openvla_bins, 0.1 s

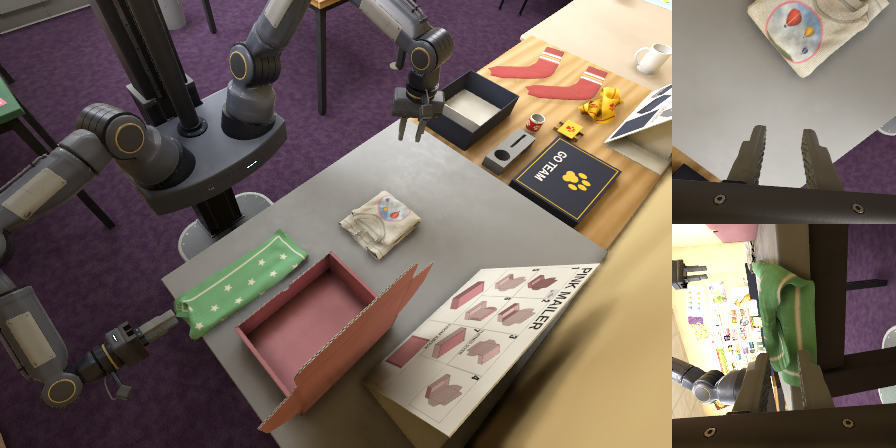R -388 223 832, 72 -46 52, -14 64 76, 24. L 186 -223 893, -2 55 84, -99 -11 5, 31. Base. Camera 832, 2 -55 -83

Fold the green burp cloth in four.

129 126 129 128 128 128 55 128 128 128 128 128 128 73 128 128 128
